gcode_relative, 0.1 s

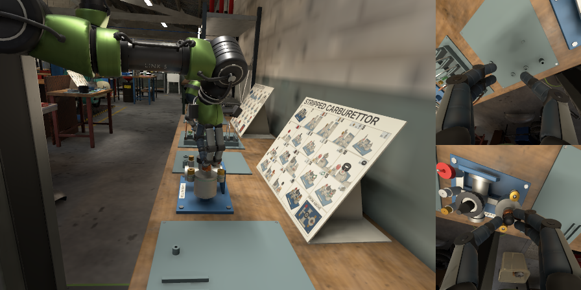R 412 -56 122, 1 0 -100, 41 -91 1, 18, tips 0 -18 145, 12 16 147, -12 17 146. L 397 238 145, 15 18 -97, -62 -75 -24, 40, tips 0 29 146, 12 -28 146, -12 -28 146. Base. Camera 388 -641 331, 8 96 -28, 100 -7 6

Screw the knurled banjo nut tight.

T1 G91 G1 X0.0 Y-0.5 Z0.0 A0.1 B0.0 C6.3 S11.0
T1 M100 (thumb) 0.0 2.7 0.0
T1 M100 (index) 0.0 -2.9 0.0
T1 M100 (middle) 0.0 -2.6 0.0
T2 G91 G1 X0.0 Y0.0 Z0.0 A0.0 B0.0 C0.0 S40.2
